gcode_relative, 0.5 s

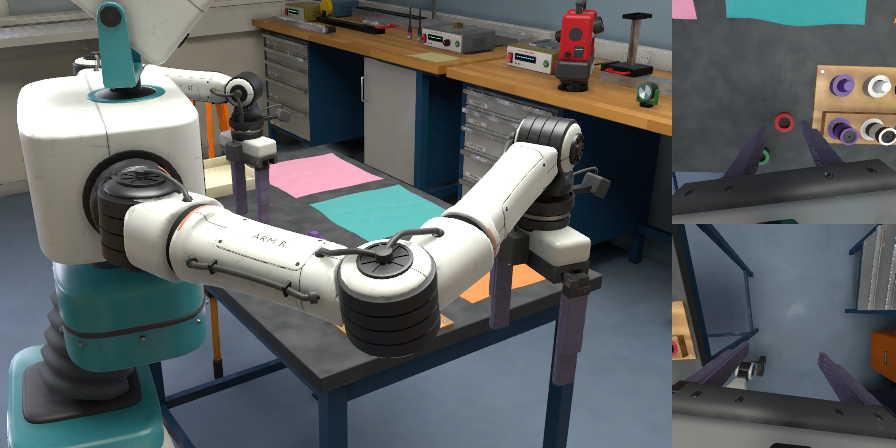R 485 -355 115, 0 0 -100, 0 -100 0, 128. L 330 403 34, 0 0 -100, 36 -93 0, 64. Base. Camera -26 -1048 628, 32 86 -39, 93 -35 -2

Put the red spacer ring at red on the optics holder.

T2 G91 G1 X0.0 Y0.0 Z-39.1
